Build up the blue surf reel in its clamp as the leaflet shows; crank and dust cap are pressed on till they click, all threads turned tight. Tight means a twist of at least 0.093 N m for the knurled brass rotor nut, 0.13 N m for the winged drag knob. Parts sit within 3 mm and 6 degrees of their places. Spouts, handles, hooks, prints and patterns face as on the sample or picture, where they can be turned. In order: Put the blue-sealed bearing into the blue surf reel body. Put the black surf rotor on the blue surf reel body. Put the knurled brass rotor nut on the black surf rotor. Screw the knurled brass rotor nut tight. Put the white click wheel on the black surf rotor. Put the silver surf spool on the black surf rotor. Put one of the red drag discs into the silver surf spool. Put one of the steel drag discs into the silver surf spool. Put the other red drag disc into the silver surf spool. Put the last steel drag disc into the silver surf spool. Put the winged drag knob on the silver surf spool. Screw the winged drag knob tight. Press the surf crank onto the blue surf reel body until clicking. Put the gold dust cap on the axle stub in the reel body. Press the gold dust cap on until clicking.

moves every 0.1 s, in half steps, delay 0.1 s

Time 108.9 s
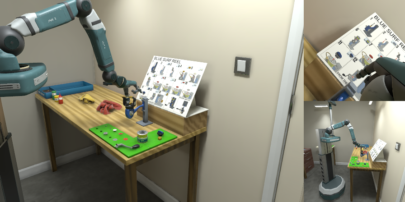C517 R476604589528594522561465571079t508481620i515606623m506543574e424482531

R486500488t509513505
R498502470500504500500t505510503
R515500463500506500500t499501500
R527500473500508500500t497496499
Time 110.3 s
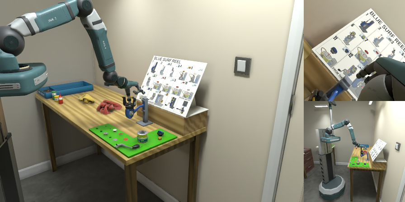C517 R479604584529593521564465568072t515488623i515606623m506543574e426482529

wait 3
R502500510
R501500521500498500500
R489500521500496500500
R479500519500496500500
R479500523500494500500t507505502
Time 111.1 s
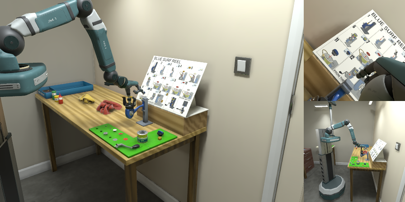C517 R479604587529593522563465570076t510484621i515606623m506543574e425483530

R481500524t511506503
R482502509502498501500t515509505
R487502487t514511505
R500502469503504499500t505507502
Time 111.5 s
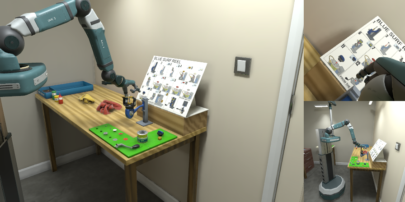C517 R474604591528594522560465572074t515485622i515606623m506543574e423482532

R515498463503508499500t498499500
R527500473500508500500t497497499
R535500489500506500500
R526500497t497498499
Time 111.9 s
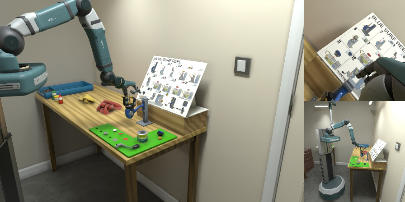C517 R476604585529593522563464569070t518490624i515606623m506543574e425481530

hold
hold
hold
hold
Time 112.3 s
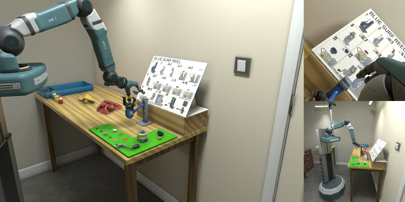C517 R479604584529593522564464568072t515488623i515606623m506543574e426482529

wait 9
R500492500
R500480500
R500462500
R500450500
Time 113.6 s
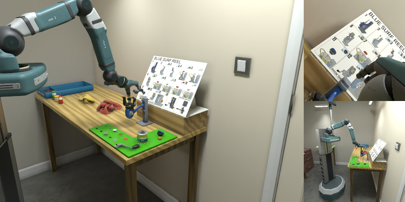C517 R479602584529593522564464568072t515488623i515606623m506543574e425481529

R501442498
R501442498
R500456500
R500472500499500502500t500508502i500490502
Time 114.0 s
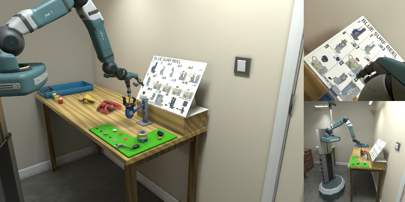C517 R480590584529593522564464568072t515488623i515606623m506543574e422471525

R495490497494500508500t500514502i500481498
R491500495490502515500t500514501i500483496
R486502493484502523500i500486487
R482504491479502528500i501488485
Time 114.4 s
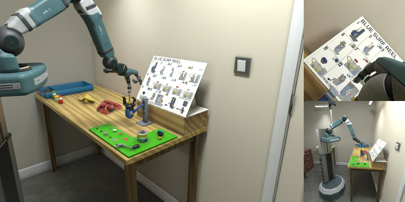C517 R478587584524595518566470569053t515498624i515588622m506543574e420467524

R480504490477504531500i501489489
R482506491477504531500t500499497i501490494
R485514495477502528500t501504494i501492499
R490526497477502527500t501511486
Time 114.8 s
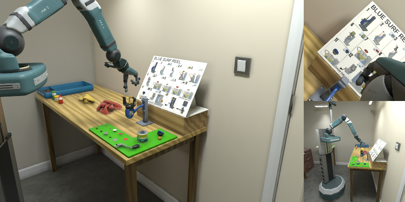C517 R474589581503600502571496570040t515504624i516574608m506543574e418465522

R496530498480500521500t500512483
R500526500486500515500t500510487
R501514498491500509500t501509494
hold
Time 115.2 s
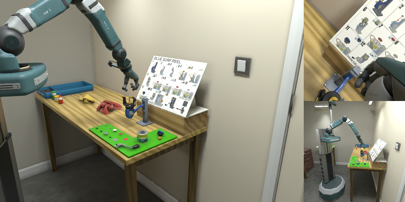C517 R472594580488598488571517569025t516517608i517569608m506543574e420469525

Rt500500499i500498499m500500499
R500500500t500499500i500500499m500500501
Rt500502500
Rt500503500i500501500m500500501
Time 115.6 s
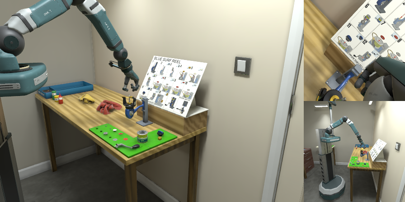C517 R472595580486598486570520568020t517520607i517568607m506543574e421470525

Rt500501500
R500502500t500501499i500498500m500500499
R500512500i500499500
R500522500501500498500t500504499i500498499m500500498
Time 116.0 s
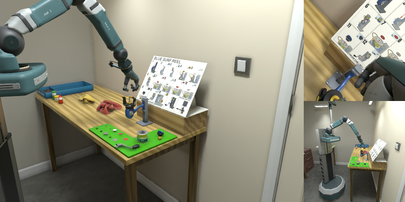C517 R472595580486598486570519568018t517523606i517568607m506543574e421470525

R500534500t500501500i500501500m500500501
R500542500i500501501m500500501
R500544500
R498544499
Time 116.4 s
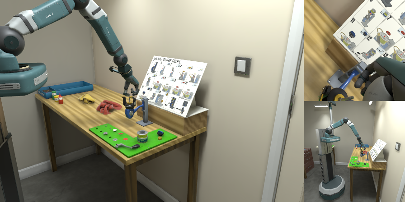C517 R472603580487598487570519568016t517525606i517568608m506543574e422475527

R497538496
R496530495
R496524495
R496520495
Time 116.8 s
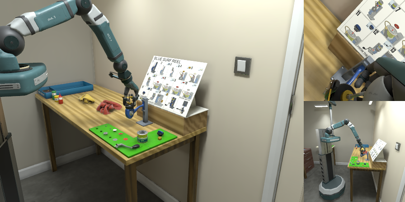C517 R471610580487598487570519568017t517525606i517569608m506543574e425480529

hold
R498502499
hold
hold
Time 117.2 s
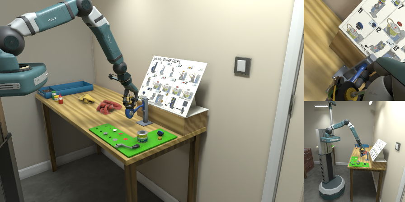C517 R471612579487598487570519568016t517525606i517569608m506543574e425482530

hold
Rt501504501i501495500
hold
Rt501504500i501495500
Rt500500499i500495500
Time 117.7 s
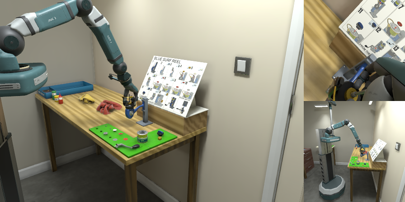C517 R471612579487598487570519569012t517527607i518565608m506543574e425482530

Rt500498500i500495500
Rt500498500i500497500
Rt500504498i500496497m500500499
Rt501510496i502492495m500500497
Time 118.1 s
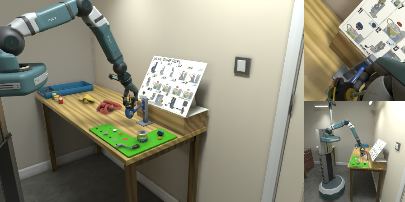C517 R471612580487598487570519569012t517526607i518561608m506543574e425482530

Rt501514495i502489493
Rt501512495m500500497
R500502500500502500500t501513494i503485492m500500497
R503502499502506501500m500500497
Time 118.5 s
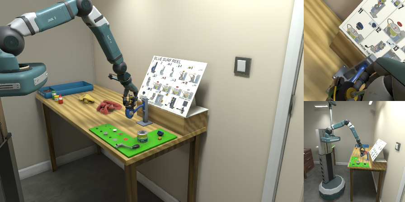C517 R470612579487598487570519569010t517528607i518563608m506543571e425481530

R501502498505512503500m500500497
R500502500507518504500
R500502500508524506500m500500497
R501504498510526507500
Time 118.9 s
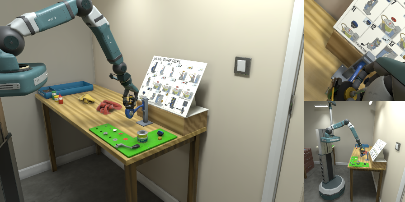C517 R471612579483598492577518562010t517528607i520563609m506543568e425481529

R501504498511526505500m500500497
R501504498509522505500
R501504498507516504500
Rt504513493m500501498
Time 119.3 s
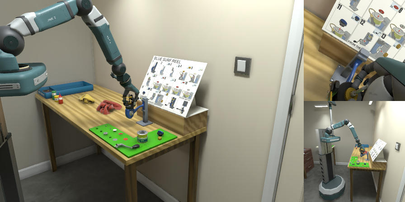C517 R470612579478598502585518550010t515529607i521563609m506544564e426481529

hold
R500504500500502500500
hold
hold
Rt504510495i499488493
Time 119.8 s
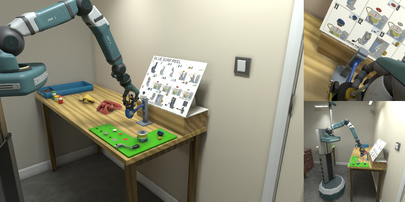C517 R470612579477597504586518548010t515529607i521563609m506545563e426481529

Rt501503498i499496498
Rt500499500i501501500
Rt499497500i501503500
Rt499494501i501505500
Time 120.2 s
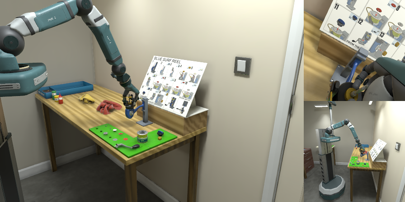C517 R470612579478597504586518548011t515528607i520563609m506545563e426481529

hold
Rt500497500
Ri501502501
Rt499500499
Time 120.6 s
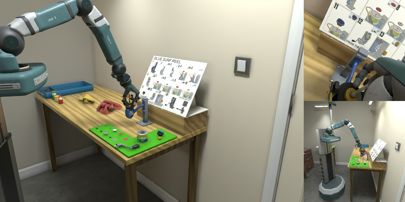C517 R470612579477597504586518548018t515523608i520567609m506545563e426481529

Rt499500499i501502501
hold
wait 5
Ri499501501
Rt499499500
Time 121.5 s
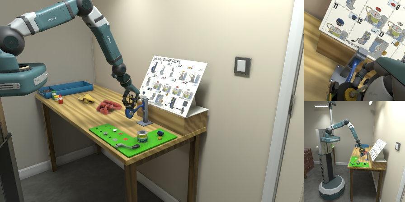C517 R471612579478597504586518548018t515523607i521568609m506545563e426481529

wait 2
Rt499500500
R497502501498494499500
R497502501495488497500
R497502501494482495500t499500500i500501500
R496502503492476494500
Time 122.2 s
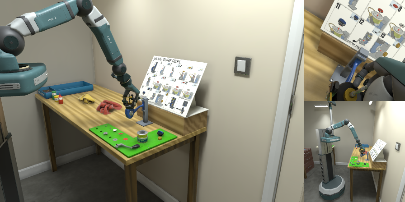C517 R471612579478598501584518551018t514523607i521568609m506545563e426481529

R496502503490474493500
R498500504490474493500
R498500504491478495500t503501499i496499499m500499511
R497500501493484496500t504503499i497496498m500499510
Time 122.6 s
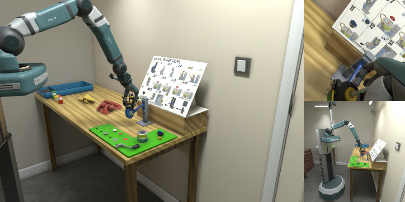C517 R471612579484598491575518564019t513523607i521569609m506545563e425481529

Rt503506498i498494497m500500505
R500500500t501502500i499501500m500500504
Rm500500503
Rt500497501i500497501
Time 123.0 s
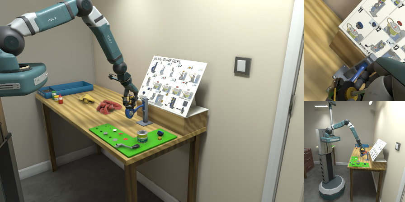C517 R471612579486598487571519568012t517527605i518565606m506543571e425482530

Ri500496500
Ri500495500
Ri500495500
hold
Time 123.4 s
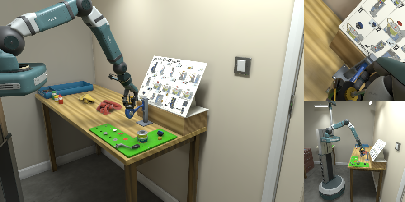C517 R471612579486598487571519568014t517525606i518563608m506543574e425482530

Rt500501500i500499500
Rt501504499i501497498m500500499
Rt501509497i501493496m500500497
Rt501513495i502488493
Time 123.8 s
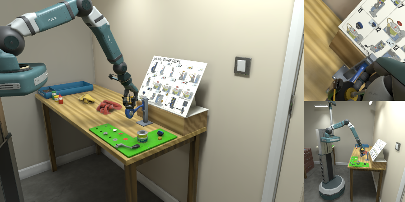C517 R471612579486598487571519568012t517526606i518562608m506543574e425482530

Rt501513495i502487493m500500497
R500500500502502501500t501514494i503484492m500500497
R500500500504508502500m500500497
R501502498505514503500m500500497
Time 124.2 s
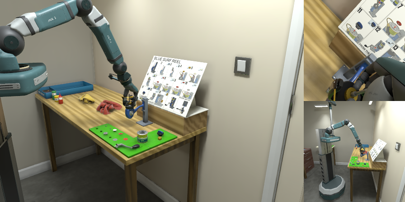C517 R470612579486598488571519567010t517528607i518562609m506543570e425481530

R501502498509522505500t502514493i503484491m500500497
R502502496510526507500
R502504496512528508500m500500497
R502504496511524505500
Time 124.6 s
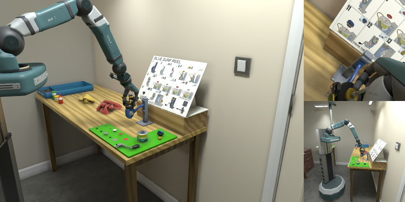C517 R470612579480598496580518557010t515528607i518562609m506543567e425481529

R502504496509518505500
R502504496504512505500m500501498
hold
hold
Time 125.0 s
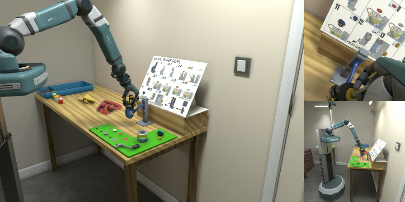C517 R470612579478597504586518548010t514529607i518563609m506544564e425481529

Rt504510495i502488493
Rt502504498i501495498
Rt500499500i500501500m500500501
Rt500496500i500503500
Rt499494501i499505500
hold
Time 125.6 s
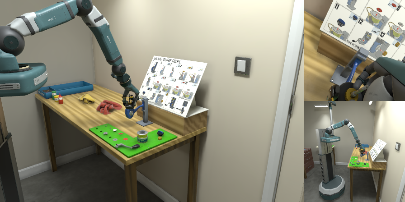C517 R470612579478597504586518548013t514526607i518564609m506544564e426481529

Rt499497500
Rt499499499i499503500
hold
Rt499500499i500503501m500499500
hold
Rt504503499i500501500m500499510
Ri500498499
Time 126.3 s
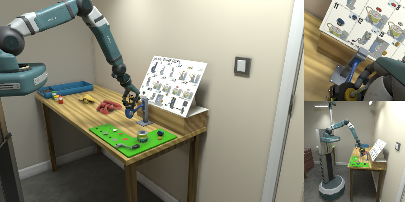C517 R471612579478597503586518548019t513523607i517568609m506544564e426481529

Rt503504499i500495498m500501505
R498498504499494497500t501505498i501494497m500501498
R500494504494484495500t501500500i500501500m500501502
R501488507490476493500
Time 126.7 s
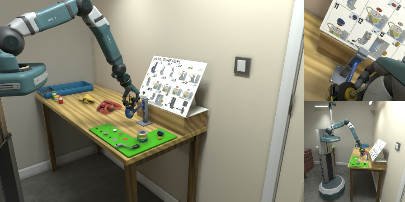C517 R471612579478598503585518549012t517527606i518564607m506543571e426481529

R500482509488470492500t500498501m500500504
R500476509488470492500
R501468507489474495500
R501454503493484496500
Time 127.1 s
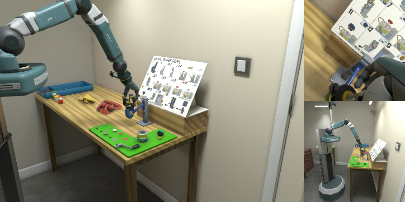C517 R471609580484598491575518564015t517526606i517568608m506543574e424479529

R498444499
R487442491
R470450480501498498500t500498500i500503500
R443468462504498497500
